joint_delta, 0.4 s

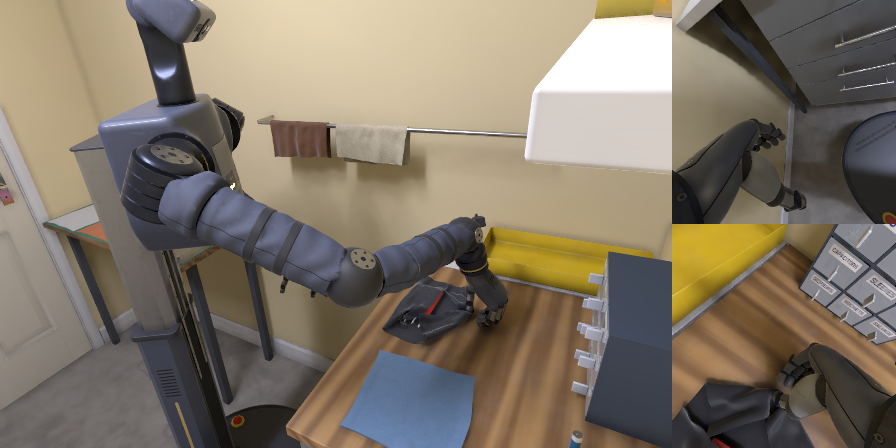R joints 61 19 -74 62 48 -71 80, 645 -106 156, -21 30 -93, 81 -48 -34, 14, tips 15 32 124, 21 61 125, 4 61 125, -13 61 122, -28 61 109. L joints -35 47 -29 118 -4 -50 56, 201 260 3, -26 0 -97, -97 0 26, 85, tips 15 3 125, 21 -97 125, 4 -96 125, -13 -97 122, -27 -95 107. Torso joints 830. Base. Camera 321 -833 768, 2 90 -44, 99 -6 -8

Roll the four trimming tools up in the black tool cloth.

R516512504535488464526514t500492500i500508500m500508500r500510500l501511500 L499500500500499500500499t500500500m500500500r500500500l499497499 B500500500
